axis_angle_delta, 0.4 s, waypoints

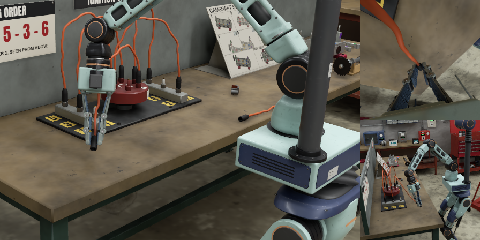R 442 327 61, -21 26 -94, -74 -68 -2, 17. Base. Camera -655 1306 659, 60 -72 -35, -76 -65 5

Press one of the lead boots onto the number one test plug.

position: 4.7 -4.6 6.0; rotation: -0.69 -0.71 0.10 25.5; gripper: 0.0
